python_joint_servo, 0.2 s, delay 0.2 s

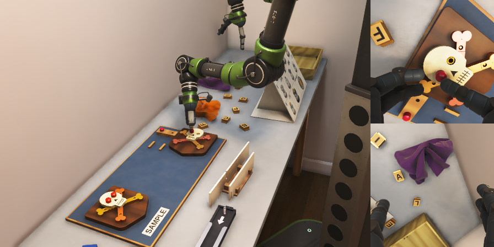R joints -8 51 38 0 -111 1, 737 -134 239, 31 4 -95, 94 12 31, 126, tips 0 -75 146, 12 74 147, -12 74 147. L joints 10 6 78 -30 -114 -48, 426 337 63, -3 1 -100, -84 54 3, 21, tips 0 19 129, 12 -18 131, -12 -18 131. Torso joints 803. Base. Camera -636 1065 815, 72 -48 -50, -57 -82 -4
right.servo_j([-0.132, 0.894, 0.658, 0.003, -1.934, 0.011])
right.gripper.move(0.126)
right.move_thumb(0.000, -0.075, 0.146)
right.move_index(0.012, 0.074, 0.147)
right.move_middle(-0.012, 0.074, 0.147)
left.servo_j([0.181, 0.107, 1.367, -0.520, -1.993, -0.842])
left.gripper.move(0.021)
left.move_thumb(0.000, 0.019, 0.129)
left.move_index(0.012, -0.018, 0.131)
left.move_middle(-0.012, -0.018, 0.131)
torso.move(0.803)
base.move(0.000, 0.000, 0.000)

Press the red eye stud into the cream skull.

left.servo_j([0.172, 0.121, 1.319, -0.508, -1.968, -0.816])
left.move_middle(-0.012, -0.018, 0.130)
